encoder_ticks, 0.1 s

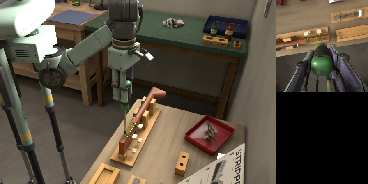R joints -13 124 66 85 56 111 -59, 565 -298 278, 1 -3 -100, -47 -88 2, 31. Torso joints 617. Base. Camera 626 -892 689, -3 82 -57, 100 5 3
1902,3457,2799,3020,2681,3306,1378,31,617,0,0,2048

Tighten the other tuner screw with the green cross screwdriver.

1900,3461,2803,3021,2675,3302,1045,22,617,0,0,2048
